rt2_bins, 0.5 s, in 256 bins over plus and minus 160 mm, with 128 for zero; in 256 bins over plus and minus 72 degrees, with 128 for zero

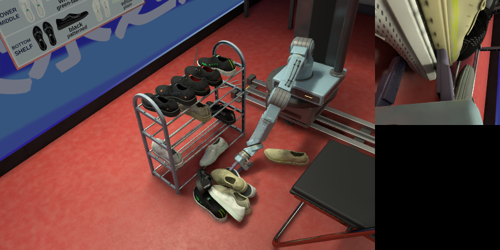R 720 -24 68, 89 -20 -41, 35 -29 89, 45. Base. Camera 1738 748 1593, -51 -54 -67, -66 75 -10

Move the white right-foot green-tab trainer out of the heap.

0 101 128 133 129 128 123 127 128 128 128
